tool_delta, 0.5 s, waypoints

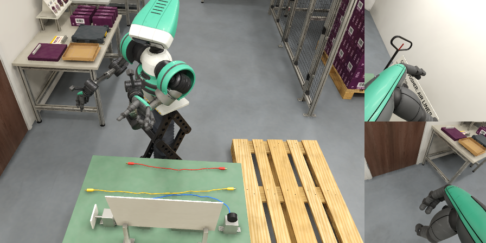R -589 1243 1522, -20 95 -25, -51 12 85, 27, tips 15 26 125, 24 68 126, 6 68 125, -10 40 66, -21 39 60. L -162 804 904, -36 16 -92, -93 2 37, 96, tips 15 12 123, 24 -105 124, 6 -106 125, -10 -40 69, -21 -39 61. Base. Camera 1380, 2 66 75, 100 -3 0

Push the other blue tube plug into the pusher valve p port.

R500500500500500500499t500500500m500500500r500500500l500500500 L454525544491487512475t500483502i500520501m500517500r500500497l500500498
